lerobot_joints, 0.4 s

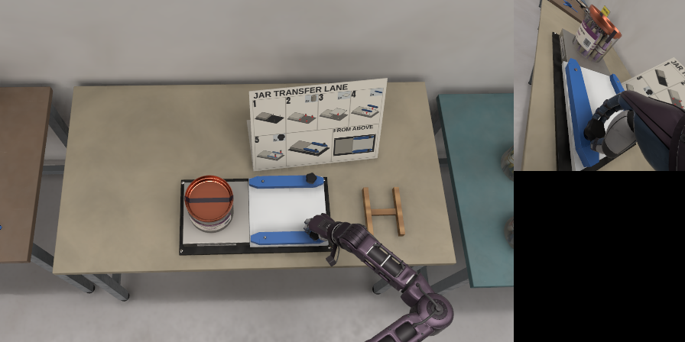R joints 52 80 -60 111 81 -47 0, 458 -301 81, 1 1 -100, 87 50 1, 24, tips 4 20 103, 20 56 105, 6 57 105, -8 35 48, -18 35 43. Torso joints 672. Base. Camera 123 24 1608, 35 -13 -93, -29 -96 3
{"j1.pos": 51.8, "j2.pos": 80.4, "j3.pos": -60.1, "j4.pos": 111.3, "j5.pos": 81.4, "j6.pos": -47.2, "j7.pos": 0.0, "grip.pos": 29, "thumb_x.pos": 4.0, "thumb_y.pos": 20.1, "thumb_z.pos": 103.5, "index_x.pos": 20.4, "index_y.pos": 55.5, "index_z.pos": 105.2, "middle_x.pos": 6.2, "middle_y.pos": 57.3, "middle_z.pos": 104.9, "ring_x.pos": -8.1, "ring_y.pos": 34.9, "ring_z.pos": 47.7, "little_x.pos": -18.1, "little_y.pos": 35.0, "little_z.pos": 42.8, "t1.pos": 671.8, "forward.pos": 0.0, "left.pos": 0.0, "turn_left.pos": 0.0}

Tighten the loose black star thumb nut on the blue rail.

{"j1.pos": 51.9, "j2.pos": 80.4, "j3.pos": -60.1, "j4.pos": 111.5, "j5.pos": 81.4, "j6.pos": -47.4, "j7.pos": 0.1, "grip.pos": 10, "thumb_x.pos": 25.8, "thumb_y.pos": 57.1, "thumb_z.pos": 85.5, "index_x.pos": 17.1, "index_y.pos": 37.5, "index_z.pos": 98.1, "middle_x.pos": 4.3, "middle_y.pos": 39.3, "middle_z.pos": 96.9, "ring_x.pos": -8.9, "ring_y.pos": 35.7, "ring_z.pos": 47.0, "little_x.pos": -17.9, "little_y.pos": 35.1, "little_z.pos": 42.6, "t1.pos": 671.8, "forward.pos": -0.2, "left.pos": 0.1, "turn_left.pos": 0.0}
